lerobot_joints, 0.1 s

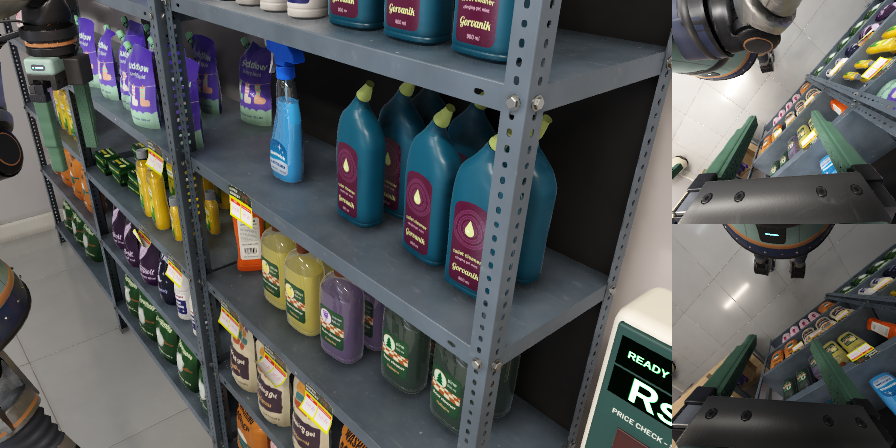R joints 153 -7 -116 61 -22 100 -122, 344 50 548, 0 0 -100, 0 100 0, 80. L joints 18 146 27 97 -22 115 -151, 211 276 604, 0 0 -100, 0 100 0, 80. Torso joints 363. Camera 819 -698 863, -12 87 -48, 99 13 -1
{"right_j1.pos": 152.9, "right_j2.pos": -6.5, "right_j3.pos": -116.2, "right_j4.pos": 60.6, "right_j5.pos": -21.7, "right_j6.pos": 100.3, "right_j7.pos": -122.1, "right_grip.pos": 100, "left_j1.pos": 18.4, "left_j2.pos": 145.8, "left_j3.pos": 26.7, "left_j4.pos": 96.8, "left_j5.pos": -21.7, "left_j6.pos": 115.2, "left_j7.pos": -151.2, "left_grip.pos": 100, "t1.pos": 363.5}

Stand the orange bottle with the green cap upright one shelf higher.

{"right_j1.pos": 152.9, "right_j2.pos": -6.5, "right_j3.pos": -116.2, "right_j4.pos": 60.6, "right_j5.pos": -21.7, "right_j6.pos": 100.3, "right_j7.pos": -122.1, "right_grip.pos": 100, "left_j1.pos": 18.4, "left_j2.pos": 145.8, "left_j3.pos": 26.7, "left_j4.pos": 96.8, "left_j5.pos": -21.7, "left_j6.pos": 115.2, "left_j7.pos": -151.2, "left_grip.pos": 100, "t1.pos": 363.5}
